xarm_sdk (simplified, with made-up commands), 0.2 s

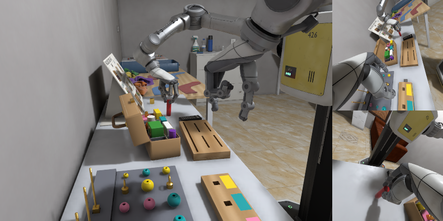R 546 -267 75, 0 0 -100, -82 57 0, 12, tips 16 36 134, 26 65 136, 6 63 135, -11 44 67. L 505 288 203, 0 0 -100, -50 87 0, 38, tips 13 -14 134, 16 -88 136, 7 -47 80, -11 -44 71. Base. Camera 698 730 354, -13 -94 -31, -99 15 -3
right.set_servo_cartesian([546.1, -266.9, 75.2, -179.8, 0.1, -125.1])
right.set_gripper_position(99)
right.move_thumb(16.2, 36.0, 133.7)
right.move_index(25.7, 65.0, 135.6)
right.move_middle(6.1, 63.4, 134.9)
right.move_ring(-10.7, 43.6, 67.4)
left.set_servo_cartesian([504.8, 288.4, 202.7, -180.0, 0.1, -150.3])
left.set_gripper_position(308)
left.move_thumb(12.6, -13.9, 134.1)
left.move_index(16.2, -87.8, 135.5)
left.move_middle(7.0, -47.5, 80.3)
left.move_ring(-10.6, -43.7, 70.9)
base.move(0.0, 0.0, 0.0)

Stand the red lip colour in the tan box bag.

right.set_servo_cartesian([546.3, -266.5, 84.6, -179.8, 0.1, -125.1])
right.set_gripper_position(3)
right.move_thumb(17.3, 51.6, 128.8)
right.move_index(23.9, 56.2, 132.7)
right.move_middle(5.9, 57.4, 132.5)
right.move_ring(-10.7, 43.6, 65.2)
left.set_servo_cartesian([504.7, 288.3, 202.8, -180.0, 0.2, -150.3])
left.set_gripper_position(304)
left.move_thumb(12.1, -13.4, 134.1)
left.move_index(16.3, -87.9, 135.5)
left.move_middle(7.0, -47.5, 80.4)
left.move_ring(-10.6, -43.7, 71.0)
